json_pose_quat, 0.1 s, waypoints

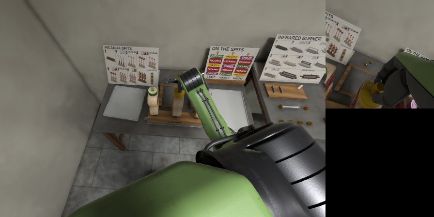R 482 -282 385, 8 7 -99, 80 -60 2, 17, tips 15 31 124, 23 63 125, 6 63 124, -10 43 56. Base. Camera 110 -27 953, 46 -20 -87, -40 -92 0
{"arm": {"position": [0.482, -0.282, 0.385], "rotation": [0.015, -0.893, -0.446, -0.053], "gripper": 0.017, "thumb": [0.015, 0.031, 0.124], "index": [0.023, 0.063, 0.125], "middle": [0.006, 0.063, 0.124], "ring": [-0.010, 0.043, 0.056]}, "base": [0.000, 0.000, 0.000]}

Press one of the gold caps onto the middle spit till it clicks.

{"arm": {"position": [0.482, -0.282, 0.388], "rotation": [0.016, -0.893, -0.446, -0.054], "gripper": 0.002, "thumb": [0.015, 0.040, 0.122], "index": [0.023, 0.058, 0.124], "middle": [0.006, 0.059, 0.123], "ring": [-0.010, 0.042, 0.056]}}
